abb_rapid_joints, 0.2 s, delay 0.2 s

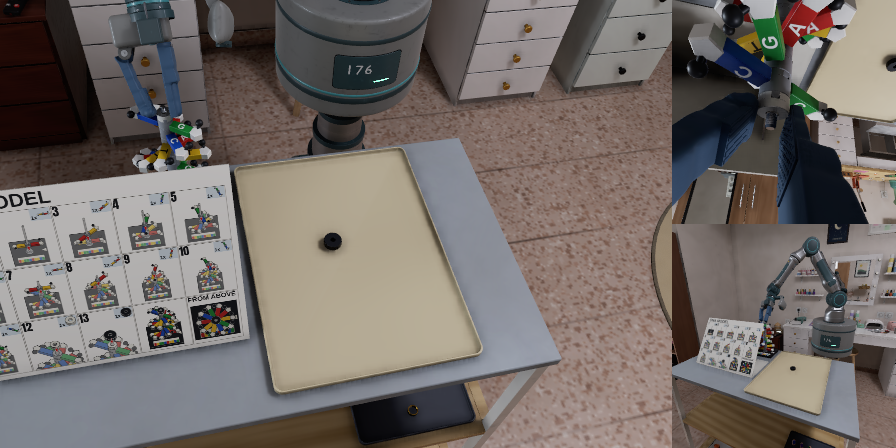R joints 61 27 115 -114 -40 69, 423 -406 249, 64 6 -76, 3 99 11, 22. Torso joints 245. Base. Camera 1182 -360 962, -57 19 -80, 21 97 8
MoveAbsJ [61.1,27.2,115.4,-113.5,-40.4,69.0], vmax, fine, tool0;
g_MoveTo 21.8;
Set_torso [245.0];
Set_base [0.0,0.0,0.0];

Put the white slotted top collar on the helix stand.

MoveAbsJ [61.1,27.3,115.6,-113.3,-40.3,68.8], vmax, fine, tool0;
g_MoveTo 40.9;
